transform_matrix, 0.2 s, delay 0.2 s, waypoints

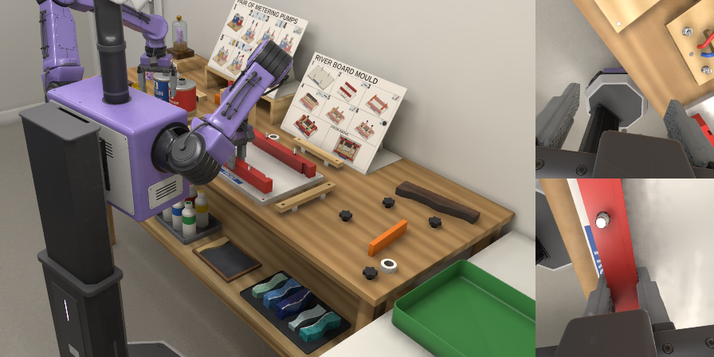R 443 -34 57, 0 0 -100, 98 -18 0, 28. L 455 330 186, 0 0 -100, 55 -84 0, 94. Base. Camera -745 -1111 958, 67 54 -51, 64 -77 4
right matrix: 0.180 0.984 0.002 0.443 0.984 -0.180 0.001 -0.034 0.001 0.001 -1.000 0.057; gripper: 0.028
left matrix: 0.838 0.546 0.001 0.455 0.546 -0.838 0.003 0.330 0.002 -0.002 -1.000 0.186; gripper: 0.094
base: 0.000 0.000 0.000

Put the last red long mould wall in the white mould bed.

right matrix: 0.187 0.982 -0.003 0.443 0.982 -0.187 0.000 -0.033 0.000 -0.003 -1.000 0.050; gripper: 0.000
left matrix: 0.838 0.546 0.001 0.454 0.546 -0.838 0.003 0.329 0.002 -0.001 -1.000 0.187
